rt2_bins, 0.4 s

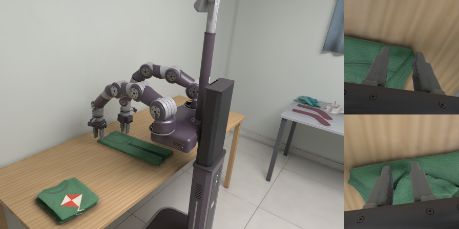R 507 -83 44, 0 0 -100, -100 0 0, 30. L 584 90 49, 0 0 -100, 100 1 0, 38. Base. Camera -519 1217 920, 42 -81 -41, -87 -49 7

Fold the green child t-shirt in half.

0 171 133 128 129 129 128 152 128 118 125 128 128 128 151 128 128 128
